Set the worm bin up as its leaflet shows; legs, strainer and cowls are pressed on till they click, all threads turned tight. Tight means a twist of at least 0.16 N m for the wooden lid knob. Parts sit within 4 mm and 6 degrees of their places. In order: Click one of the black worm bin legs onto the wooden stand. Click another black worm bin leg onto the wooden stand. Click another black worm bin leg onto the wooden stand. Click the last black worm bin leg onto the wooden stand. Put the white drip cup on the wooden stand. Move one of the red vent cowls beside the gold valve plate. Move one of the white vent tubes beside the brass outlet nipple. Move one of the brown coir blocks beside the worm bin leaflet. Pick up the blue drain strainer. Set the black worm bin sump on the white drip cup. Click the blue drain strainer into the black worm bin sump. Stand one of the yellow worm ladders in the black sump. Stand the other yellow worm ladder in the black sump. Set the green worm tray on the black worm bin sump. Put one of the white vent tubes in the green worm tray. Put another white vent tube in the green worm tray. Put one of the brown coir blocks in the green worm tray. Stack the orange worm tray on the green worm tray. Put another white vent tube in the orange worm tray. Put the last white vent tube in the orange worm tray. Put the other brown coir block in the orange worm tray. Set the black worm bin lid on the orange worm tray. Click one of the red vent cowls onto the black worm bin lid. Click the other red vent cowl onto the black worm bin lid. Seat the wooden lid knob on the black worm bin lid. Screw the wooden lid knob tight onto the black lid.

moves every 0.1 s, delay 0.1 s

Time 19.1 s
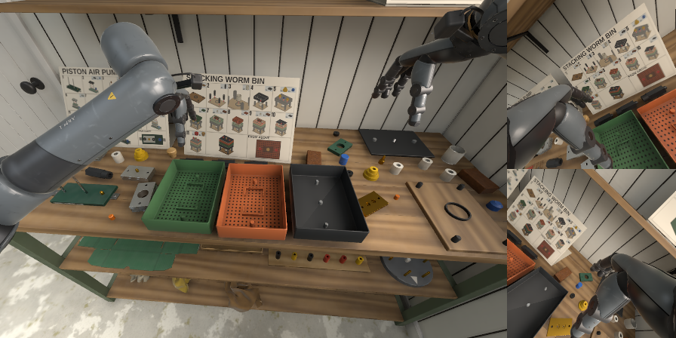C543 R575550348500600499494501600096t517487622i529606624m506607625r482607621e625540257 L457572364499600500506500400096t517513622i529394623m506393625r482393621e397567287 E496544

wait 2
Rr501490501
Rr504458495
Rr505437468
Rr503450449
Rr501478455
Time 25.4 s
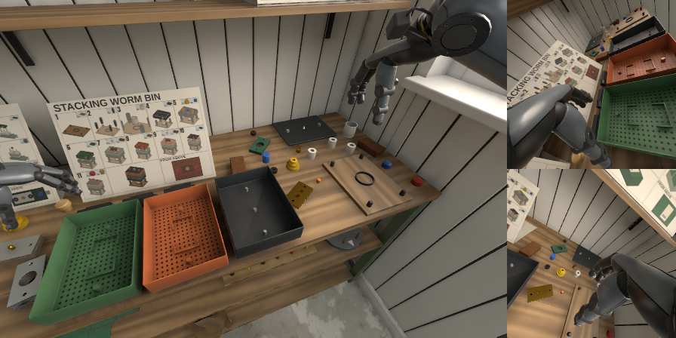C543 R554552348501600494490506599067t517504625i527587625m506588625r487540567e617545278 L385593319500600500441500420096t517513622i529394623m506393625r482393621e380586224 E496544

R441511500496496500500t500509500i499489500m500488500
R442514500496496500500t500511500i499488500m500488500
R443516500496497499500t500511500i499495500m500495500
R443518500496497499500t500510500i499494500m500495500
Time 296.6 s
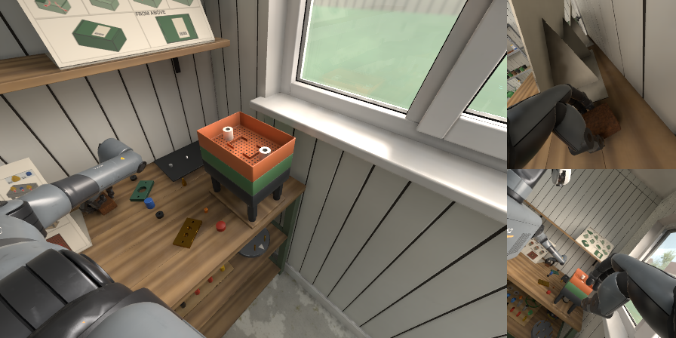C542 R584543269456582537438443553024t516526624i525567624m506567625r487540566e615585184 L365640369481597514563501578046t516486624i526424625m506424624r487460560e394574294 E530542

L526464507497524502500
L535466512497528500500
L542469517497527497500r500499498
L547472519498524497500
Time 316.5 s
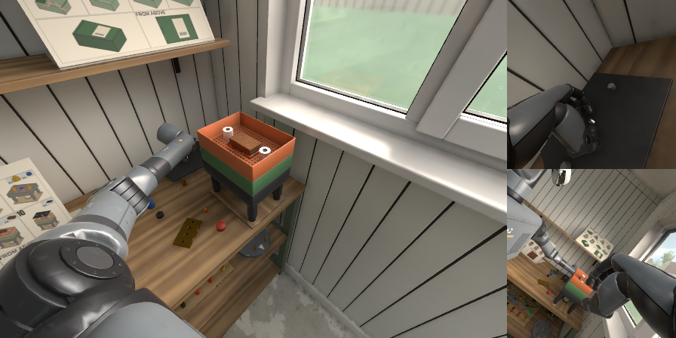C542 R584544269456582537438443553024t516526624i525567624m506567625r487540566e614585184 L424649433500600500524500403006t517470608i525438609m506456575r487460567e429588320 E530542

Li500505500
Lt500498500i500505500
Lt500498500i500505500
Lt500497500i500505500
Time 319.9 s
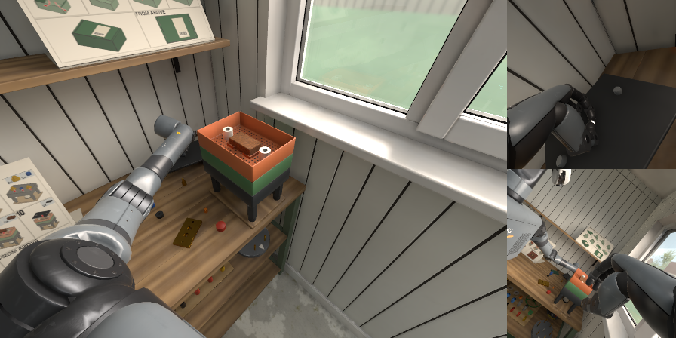C542 R584543269456582537438443553024t516526624i525567624m506567625r487540566e614585184 L424641433500600500524500403000t516465608i524448610m506455564r486457557e431590320 E530542

L502487500
L504475498500501501500
L506465492500504502500
L505462483499508501500
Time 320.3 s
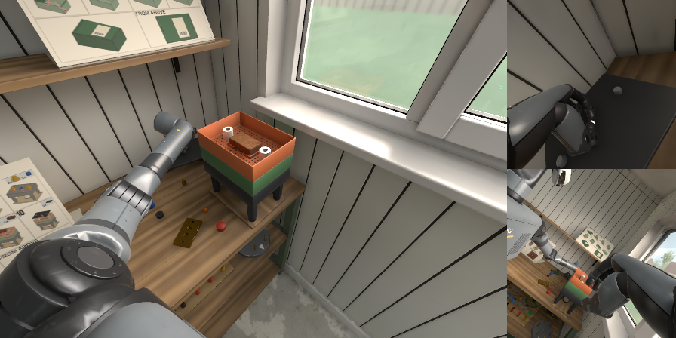C542 R584543269456582537438443553024t516526624i525567624m506567625r487540566e614585184 L425635433499600500523500403000t516465608i524448610m506455564r486457557e428590318 E530542

L497470474498511500500
L488482467497513499500
L484490465497514499500
L483491465498515499500
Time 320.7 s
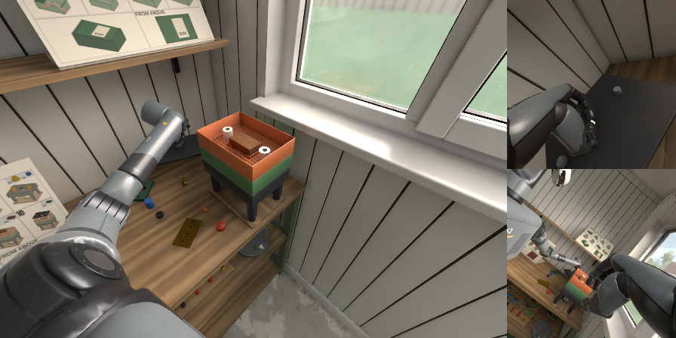C542 R584543269456582537438443553024t516526624i525567624m506567625r487540566e614585184 L423624421498600498507498400000t516465608i524448610m506455564r486457557e415592308 E530542

L483492465498515499500
L483492465498515499500
L484492466498515500500
L486493467498514500500
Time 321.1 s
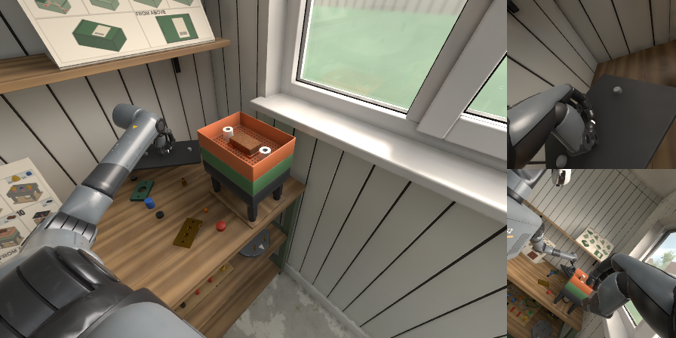C542 R584543269456582537438443553024t516526624i525567624m506567625r487540566e614585184 L416621407498600497484497401000t516465608i524448610m506455564r486457557e405593296 E530542

L487495469498514501500
L489497470498514502500
L492497472498515502500
L494498473498515502500
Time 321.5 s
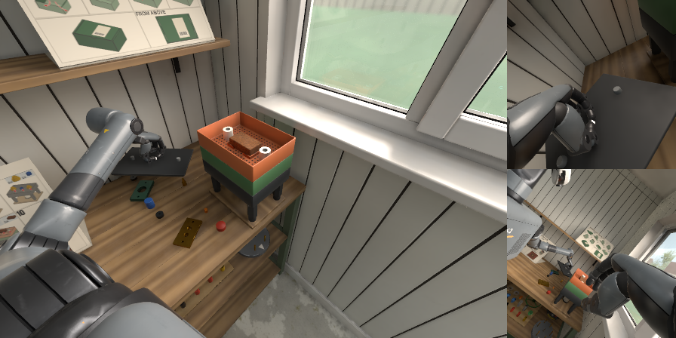C542 R584543269456582537438443553024t516526624i525567624m506567625r487540566e614585184 L411619393494600496464494407000t516465608i524448610m506455564r486457557e399592287 E530542

L496500475498514502500
L499501477498514503500
L502501480499514503500
L504501481499514502500
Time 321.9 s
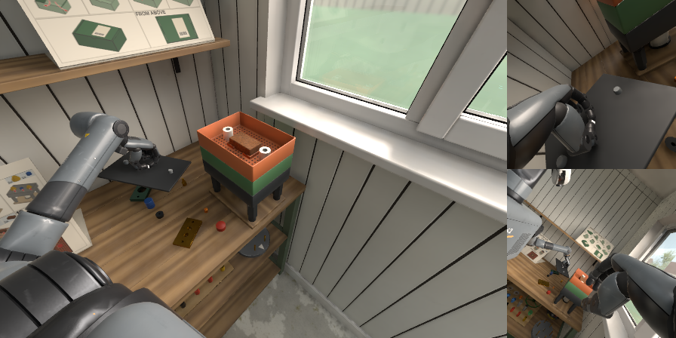C542 R584543269456582537438443553024t516526624i525567624m506567625r487540566e614585184 L409619383489599496446490417000t516465608i524448610m506455564r486457557e396592280 E530542

L506501482498514502500
L507501484498514502500
L509501486499514502500
L511501487500515501500
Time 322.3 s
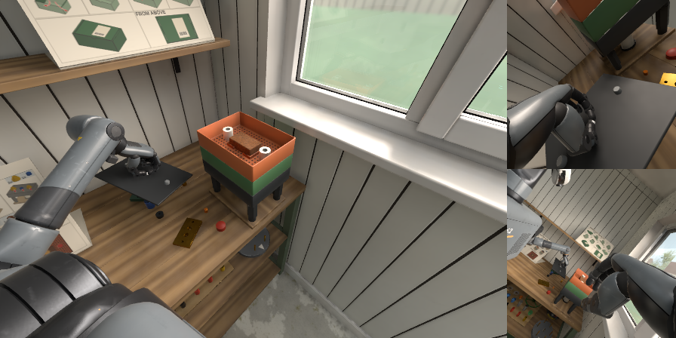C542 R584543269456582537438443553024t516526624i525567624m506567625r487540566e614585184 L412620376484599497430487430000t516465608i524448610m506455564r486457557e395592277 E530542

L511501487499515500500
L511501488499514500500
L512501488500514500500
L513500489500514499500
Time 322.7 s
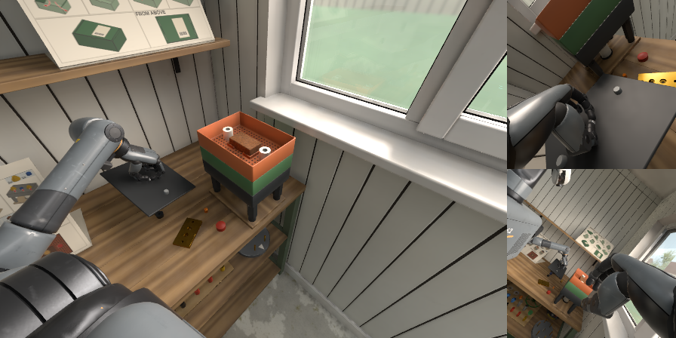C542 R584543269456582537438443553024t516526624i525567624m506567625r487540566e614585184 L417621371483599500416486447000t516465608i524448610m506455564r486457557e395592275 E530542

L512499489499514498500
L511498490499513498500
L507498494500508499500
hold
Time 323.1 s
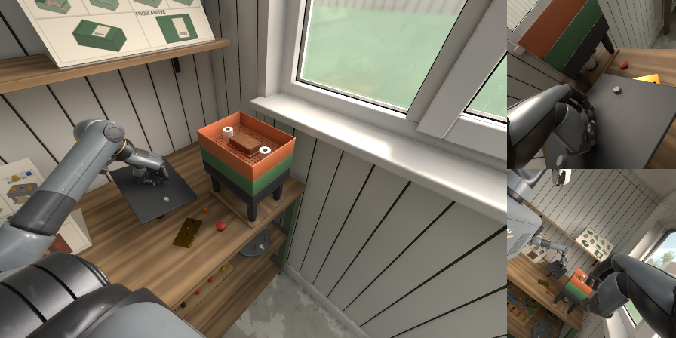C542 R584543269456582537438443553024t516526624i525567624m506567625r487540566e614585184 L422621366485599503407487466000t516465608i524448610m506455564r486457557e394592275 E530542

hold
L500499500499500500500
hold
L501499499500501500500
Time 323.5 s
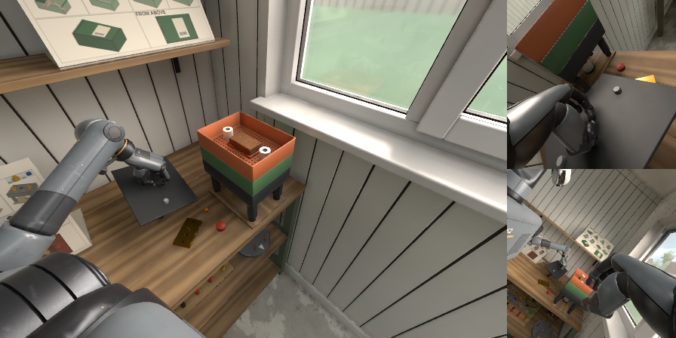C542 R584543269456582537438443553024t516526624i525567624m506567625r487540566e614585184 L422621366485599502407487466000t516465608i524448610m506455564r486457557e395592275 E530542

L504498495500506499500t504490495i499510493
L508497490499511498500
L509496488499513497500
L508494488499514496500
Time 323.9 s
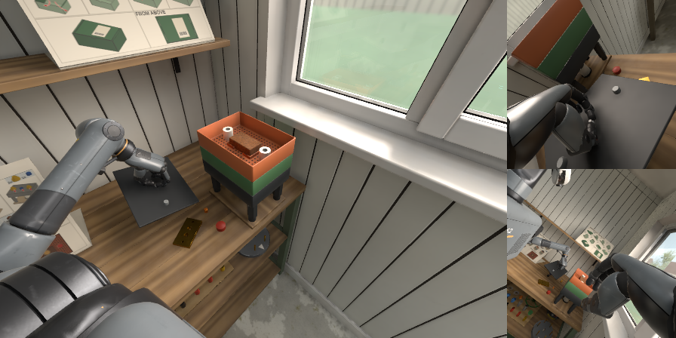C542 R584543269456582537438443553024t516526624i525567624m506567625r487540566e614585184 L424620364488599503403489477000t517465608i524448610m506455564r486457557e394592275 E530542

L508489485499514496500
L509482483500512496500
L509471481503506496500
L510461480506499497500
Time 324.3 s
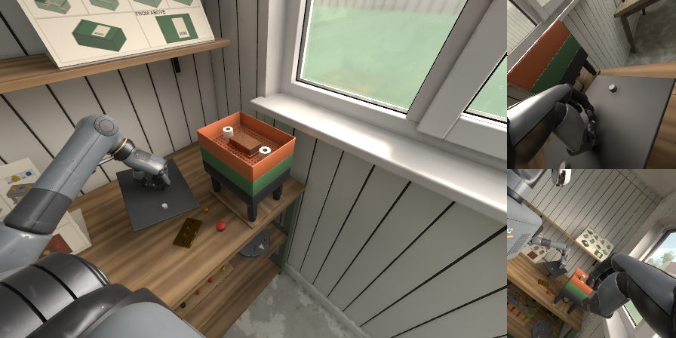C542 R584543269456582537438443553024t516526624i525567624m506567625r487540566e614585184 L428615357494600505400494495000t517465608i524448610m506455564r486457557e394592273 E530542

L512455480507495498500
L513454485508492498500
L517454492507491496500
L520455499505492493500
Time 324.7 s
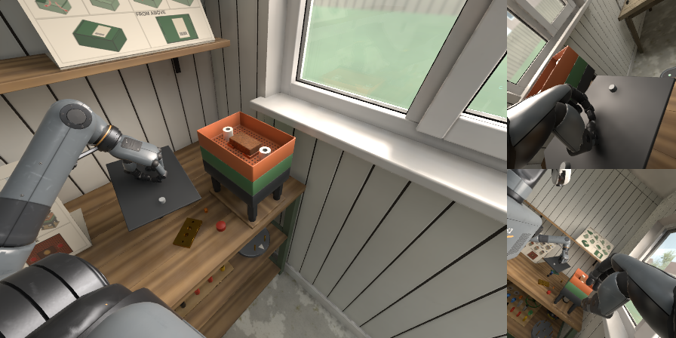C541 R584543269456582537438443553024t516526624i525567624m506567625r487540566e614585184 L434596351497599517401499486000t517465608i524448610m506455564r486457557e394593269 E530542

L524458507503493491500
L527462514501494489500
L530467520499493489500
L533473524497492489500
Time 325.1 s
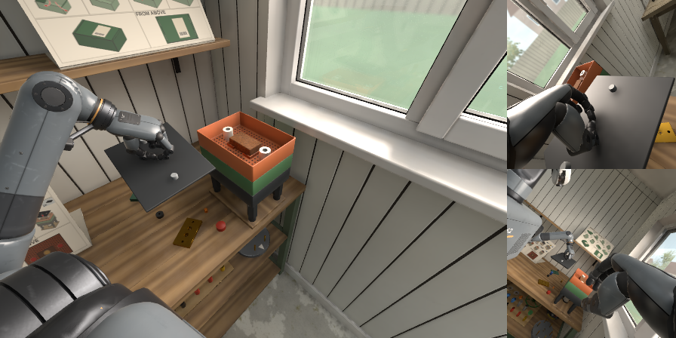C542 R584543269456582537438443553024t516526624i525567624m506567625r487540566e614585184 L445578354509598520404513476000t518465608i524448610m506455564r486457557e395590279 E530542

L536480527495492491500
L538486528494491493500
L541490528493492495500
L544493525493493497500
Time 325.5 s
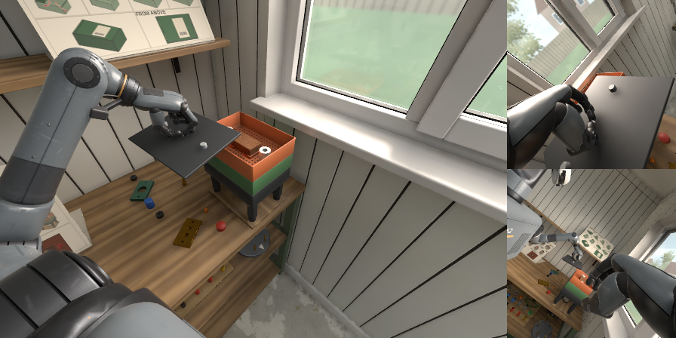C542 R584543269456582537438443553024t516526624i525567624m506567625r487540566e614585184 L461570366518597514410522463000t518465608i524448610m506455564r486457557e396581293 E530542

L546492523494496499500
L546491521495499500500e510465532
L544491520497501502500e513463531
L541493518498502503500
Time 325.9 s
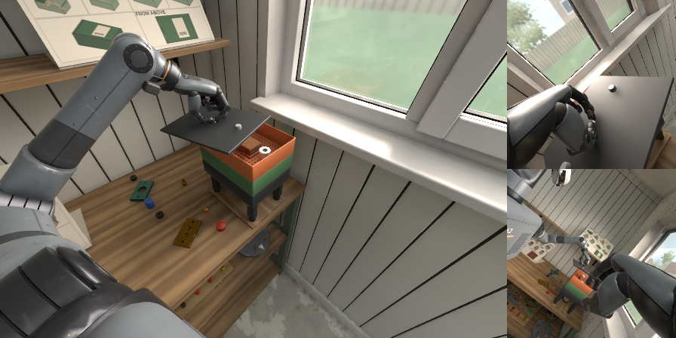C542 R584544269456582537438443553024t516526624i525567624m506567625r487540566e614585184 L481567375518598505411518457000t518465608i524448610m506455564r486457557e401566307 E530542

L534497515500502504500
L527502512501501505500
L518510507501500504500
L510514503
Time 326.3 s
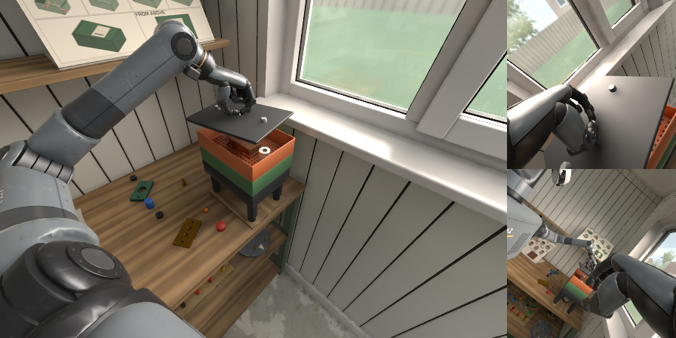C542 R584544269456582537438443553024t516526624i525567624m506567625r487540566e614585184 L494567381511599503410511459000t518465608i524448610m506455564r486457557e408560316 E530542

L504511501
L501504500500500500500
hold
hold
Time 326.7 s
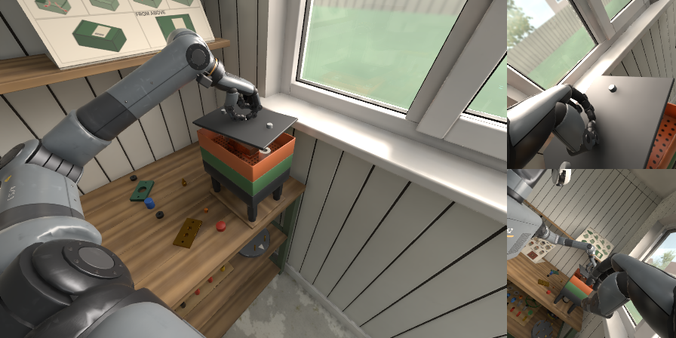C542 R584544269456582537438443553024t516526624i525567624m506567625r487540566e614585184 L496571382510599503410510459000t518465608i524448610m506455564r486457557e409561316 E530542

L500500500501501500500
L499502500501502501500
L499503500501504501500
L500504500501505501500
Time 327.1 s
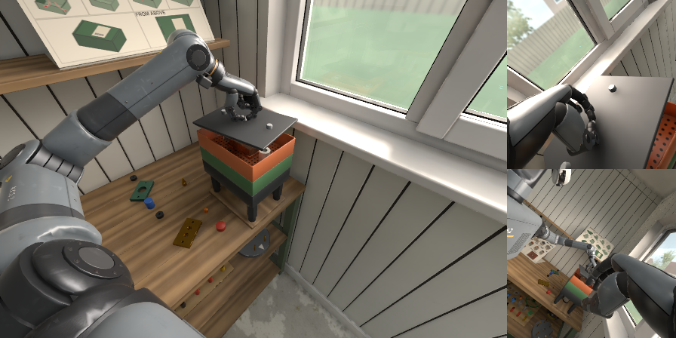C542 R584544269456582537438443553024t516526624i525567624m506567625r487540566e614585184 L496572382509600504409510461000t518465608i524448610m506455564r486457557e409562316 E530542

L500505500500505501500
L499505500500505501500
L499505500501505500500
L500504499501505500500
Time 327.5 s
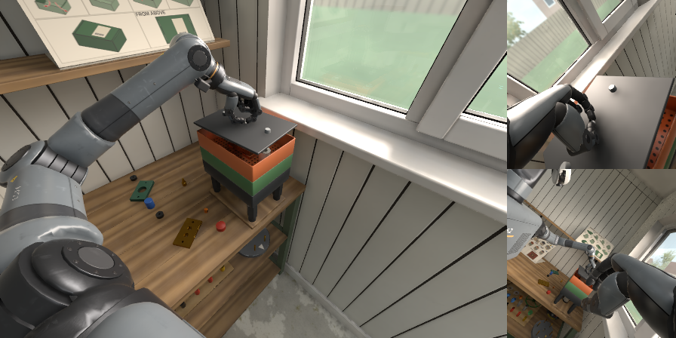C542 R584544269456582537438443553024t516526624i525567624m506567625r487540566e614585184 L495574382508600504406509468000t518465608i524448610m506455564r486457557e410563317 E530542

L500503499500504501500
L499502500500503501500
hold
hold
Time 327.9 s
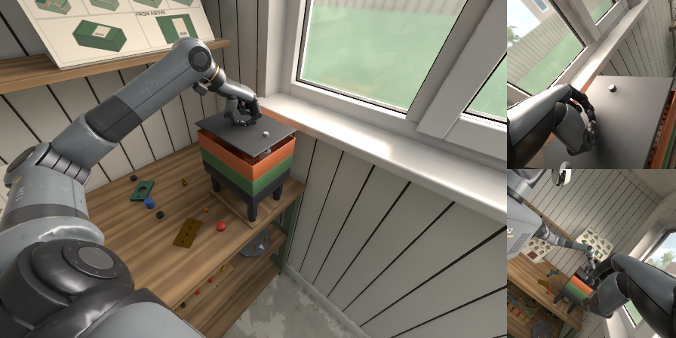C542 R584544269456582537438443553024t516526624i525567624m506567625r487540566e614585184 L495576382508600504404509473000t518465608i524448610m506455564r486457557e410564317 E530542

L500499499
hold
hold
hold
L500500499
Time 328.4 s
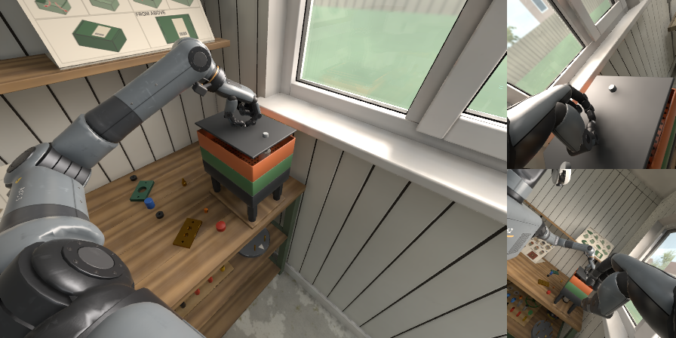C542 R584544269456582537438443553024t516526624i525567624m506567625r487540566e614585184 L495576382508600504404509473000t518465608i524448610m506455564r486457557e410564317 E530542

L500502499501501500500
L500504499
L500505499
L500505499
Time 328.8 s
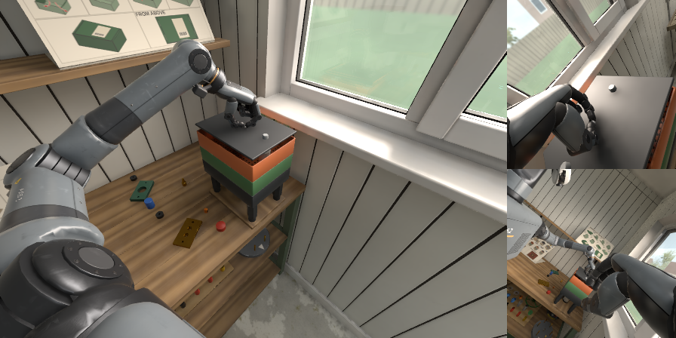C542 R584544269456582537438443553024t516526624i525567624m506567625r487540566e614585184 L495578382508600505404509474000t518465608i524448610m506455564r486457557e410565317 E530542

L500505499
L500505499
L500505499
L500505500
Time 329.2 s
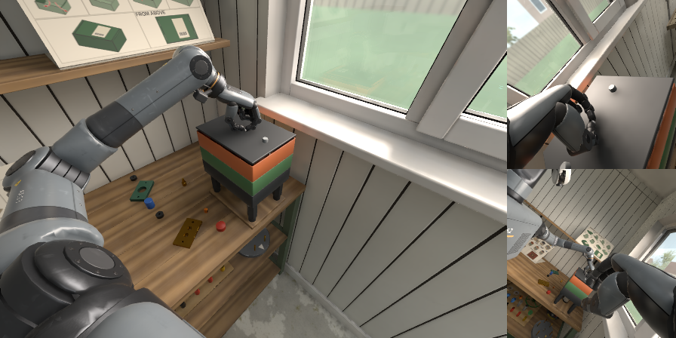C542 R584544269456582537438443553024t516526624i525567624m506567625r487540566e614585184 L495580382508600505404509474000t518465608i524448610m506455564r486457557e409566316 E530542

L500504500
hold
L500499500
hold
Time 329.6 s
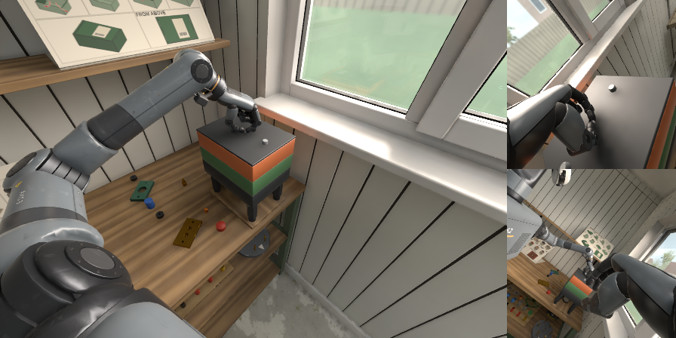C542 R584544269456582537438443553024t516526624i525567624m506567625r487540566e614585184 L495581382508600505404509474000t518465608i524448609m506455564r486457557e409566316 E530542

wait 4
Lt502491496
Lt501496498i500505497
L500499499t500501500i500500501
Li500499500
L500497499t500502500i500498500
L500490499t500502500i500498499
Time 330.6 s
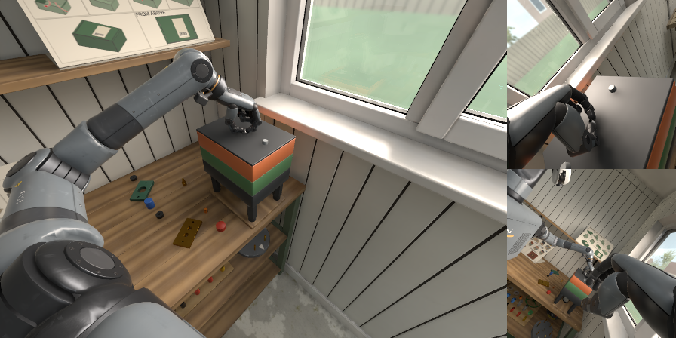C542 R584544269456582537438443553024t516526624i525567624m506567625r487540566e614585184 L495581382508600505404509474000t517467608i525446610m506455564r486457557e409566316 E530542

L500480500t500503500i500497500
L499471500t500508500i501489500m500501504r500501504
L500465500i501489499m500502507r500501505
L500470500t500503499m500502508r500501505
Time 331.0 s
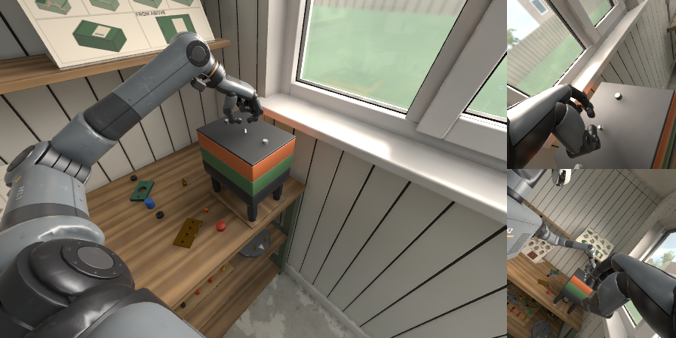C542 R584544269456582537438443553024t516526624i525567624m506567625r487540566e614585184 L495568382508600505404509474012t517475608i526435609m506457569r487458561e411562319 E530542

L500479500m500500506r500501505
L499489500t500499500m500499504r500501505
hold
hold
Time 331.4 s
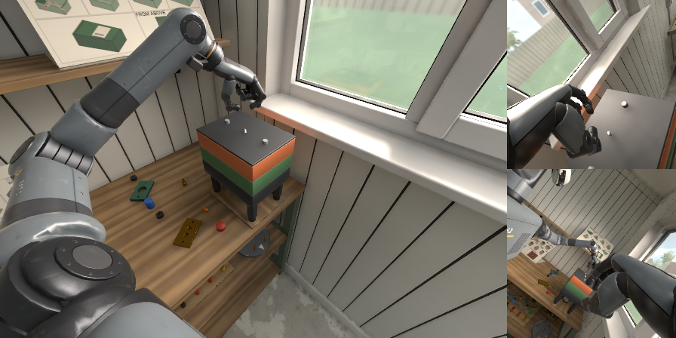C542 R584544269456582537438443553024t516526624i525567624m506567625r487540566e614585184 L495564382508600505404509474012t517474608i526434609m506456574r487460566e413560320 E530542

L500500500m500500501
Li500500501
Lt500502504i500496506m500500505
Lt499512512i501484514m500498520
Lt500525515i502470514m500477541
Lt500532510i503470508m500445543
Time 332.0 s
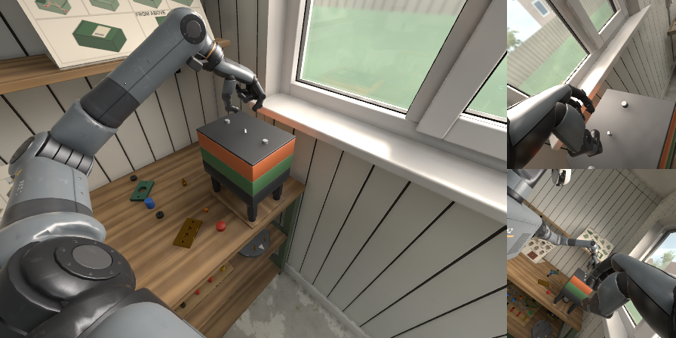C542 R584544269456582537438443553024t516526624i525567624m506567625r487540566e614585184 L495564382508600505404509474035t516486620i527415623m506453599r487459566e413560320 E530542

Lt501526502i502478500m500447526
Lm500461506
Lt500506498m500483499
Lm500492500
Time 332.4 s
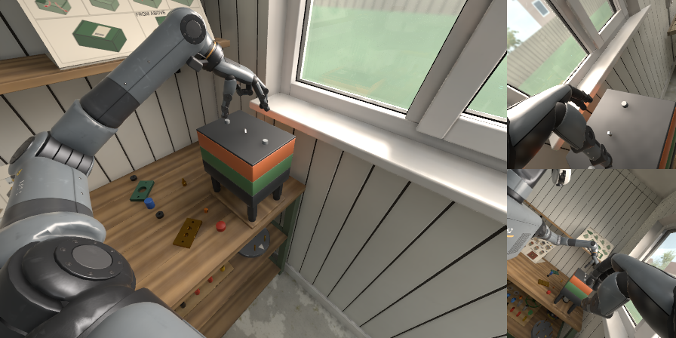C542 R584544269456582537438443553024t516526624i525567624m506567625r487540566e614585184 L495564382508600505404509474096t517512622i529394623m506396624r487459566e413560320 E530542

hold
Lm500499500
B495500500
B486500500
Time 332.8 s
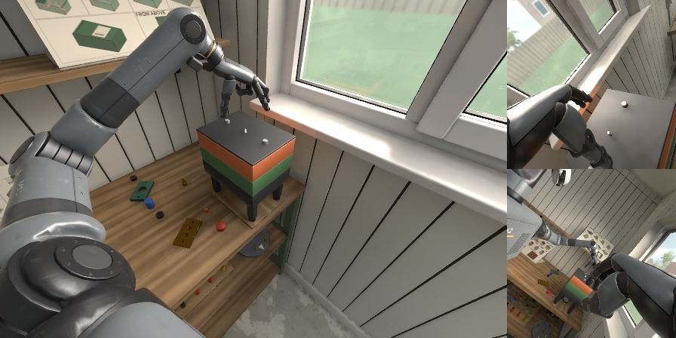C542 R584544269456582537438443553024t516526624i525567624m506567625r487540566e614585183 L495564382508600505404509474096t517513622i529394623m506393625r487459566e412560319 E530542

B476500500
B468500501
B460500502
B452500502
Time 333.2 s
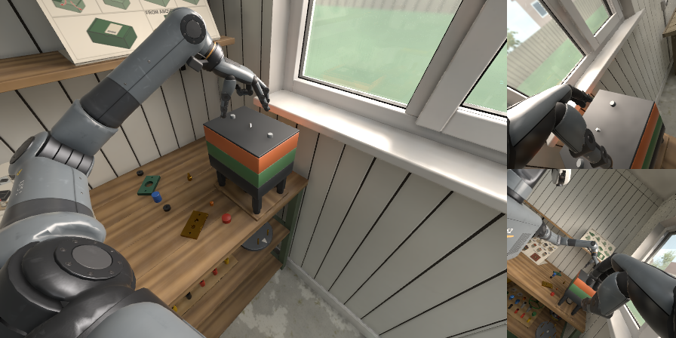C542 R584544269456582537438443553024t516526624i525567624m506567625r487540566e614585184 L495564382508600505404509474096t517513622i529394623m506393624r487459566e412560320 E530542

B446500501
B440500501
B436500501
B433500501
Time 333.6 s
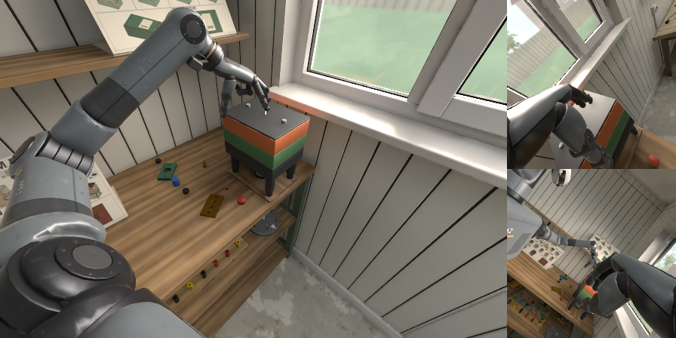C542 R584544269456582537438443553024t516526624i525567624m506567625r487540566e614585184 L495564382508600505404509474096t517513622i529394623m506393624r487459566e412560320 E530542

B430500501
B430500501
B431500501
B433500501
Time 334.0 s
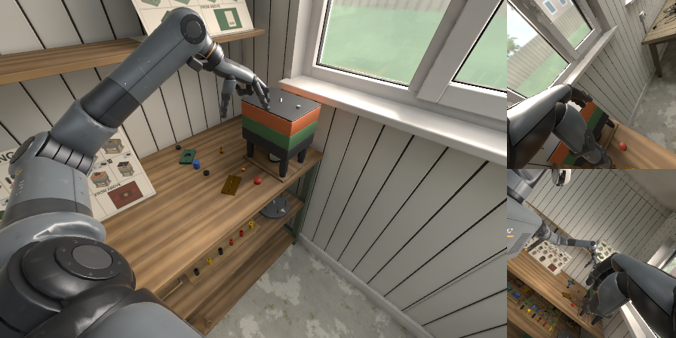C541 R584544269456582537438443553024t516526624i525567624m506567625r487540566e614585184 L495564382508600505404509474096t517513622i529394623m506393624r487459566e413560320 E530542

B436500500
B441500500
B446500500
B453500500
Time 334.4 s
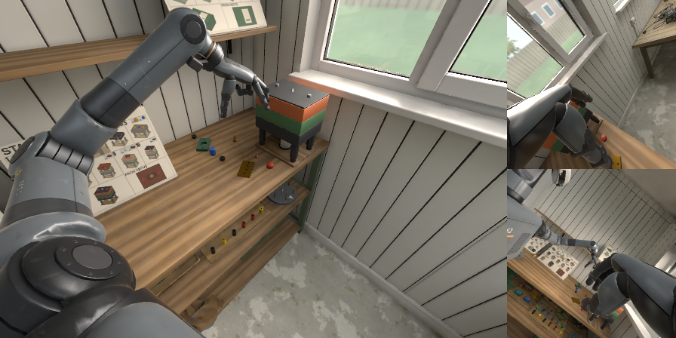C541 R584543269456582537438443553024t516526624i525567624m506567625r487540566e615585185 L495563382508600505404509474096t517513622i529394623m506393624r487459566e413560321 E530542

B460500500
B468500500
B477500500
B487500500
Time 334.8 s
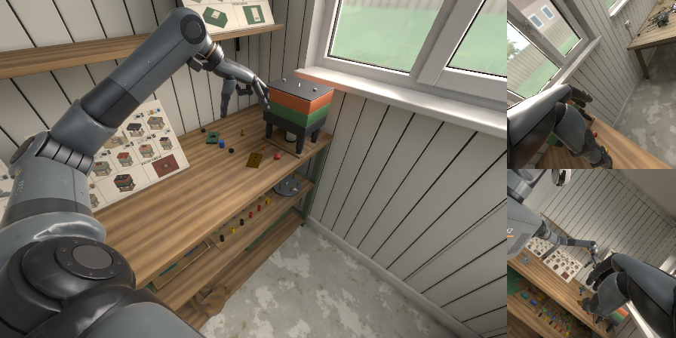C541 R584543269456582537437443553024t516526624i525567624m506567625r487540566e615585185 L495563382508600505404509474096t517513622i529394623m506393624r487459566e413560321 E530542

B495500501
B500500507
B501500518
B501500531
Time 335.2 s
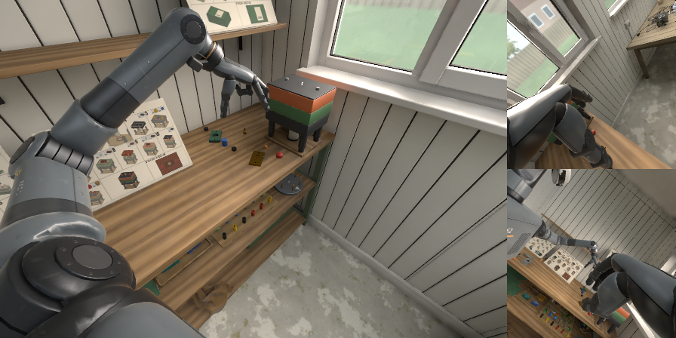C542 R584544269456582537438443553024t516526624i525567624m506567625r487540566e614585184 L495564382508600505404509474096t517513622i529393623m506393624r487459566e412560320 E530542

L497499499 B500500542
R497499500 B500500551
L498500500 B500500560
B500500567
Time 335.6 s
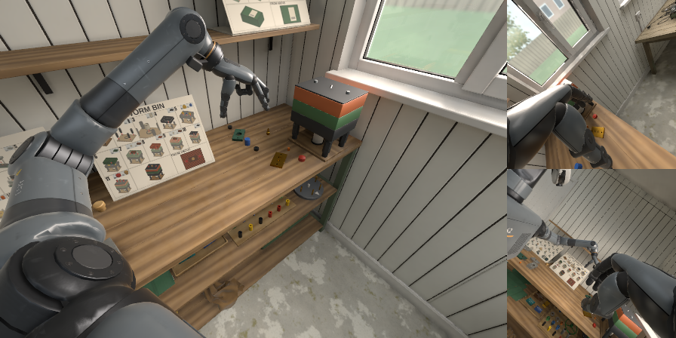C541 R584544269456582537438443553024t516526624i525567624m506567625r487540566e614585184 L495563382508600505404509474096t517513622i529393623m506393624r487459566e413560320 E530542

R500500501 B500500572
L499500500 B500500576
L498500499 B500500579
B500500580
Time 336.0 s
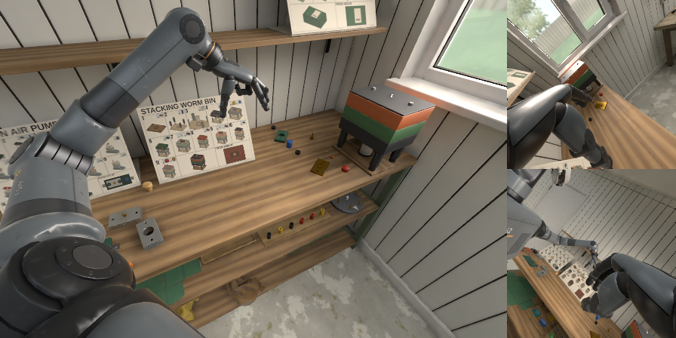C542 R584544269456582537438443553024t516526624i525567624m506567625r487540566e614585184 L495564382508600505404509474096t517513622i529393623m506393624r487459566e412560320 E530542

B500500579
R500500500 B500500576
B499500570
B499500564
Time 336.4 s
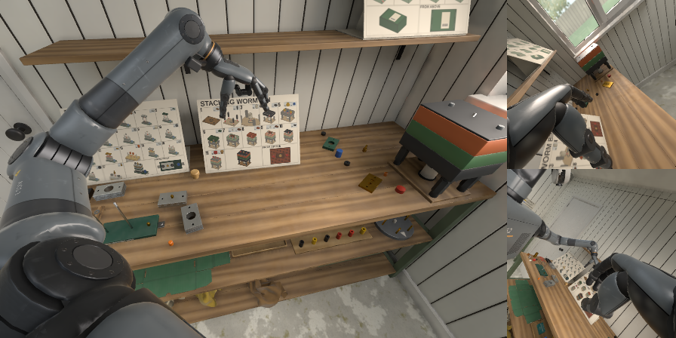C542 R584544269456582537438443553024t516526624i525567624m506567625r487540566e614585184 L495564382508600505404509474096t517513622i529393623m506393624r487459566e412560319 E530542

L500499499 B500500556
L501499499 B500500546
R501500499 B500500536
L502500500 B500500525
